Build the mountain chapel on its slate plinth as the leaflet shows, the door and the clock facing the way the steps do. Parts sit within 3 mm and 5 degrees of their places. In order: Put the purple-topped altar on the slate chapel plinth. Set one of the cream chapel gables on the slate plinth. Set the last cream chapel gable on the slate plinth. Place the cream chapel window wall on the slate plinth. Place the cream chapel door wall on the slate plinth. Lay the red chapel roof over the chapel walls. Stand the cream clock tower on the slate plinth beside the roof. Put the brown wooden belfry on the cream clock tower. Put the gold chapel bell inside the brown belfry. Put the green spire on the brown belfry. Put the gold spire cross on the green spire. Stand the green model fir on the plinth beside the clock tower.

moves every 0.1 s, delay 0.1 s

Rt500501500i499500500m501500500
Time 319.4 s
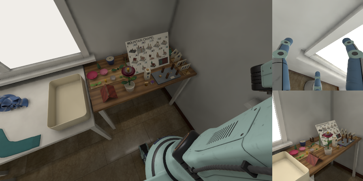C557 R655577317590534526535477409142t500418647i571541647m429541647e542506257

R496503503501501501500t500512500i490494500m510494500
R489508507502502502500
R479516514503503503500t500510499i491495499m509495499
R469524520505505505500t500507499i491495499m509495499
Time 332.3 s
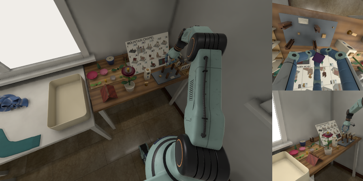C557 R572655421482598505402483492018t500485645i517507646m484507645e566562339

R532540513498479488500
R524537513500484490500
R515533511501490493500
R507524507501495496500
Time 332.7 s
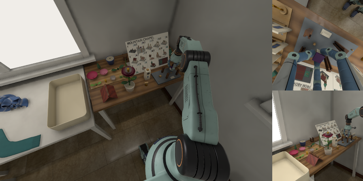C557 R586672425499600498407498463018t500485645i517507646m484507645e569585345

R502515504
R500507502
hold
hold
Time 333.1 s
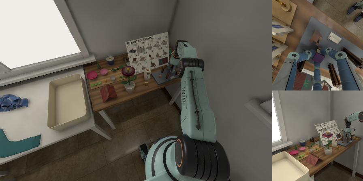C557 R588679428502600499409502459018t500485645i517507646m484507645e570594346

R500500500m513499494
hold
Rt500501500
hold
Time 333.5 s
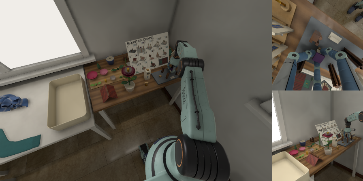C557 R588679428503600499409502459018t500485645i517507646m484507645e570594346

Ri487498495
hold
hold
R501500498500501500500
R502501497500502500500
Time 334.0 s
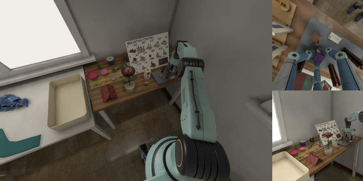C557 R588679428502600499409502459018t500485645i517507646m484507645e570594346

R502500497500503500500
R502500497t500500499i487498494
R501501498500501500500
Rt501500500
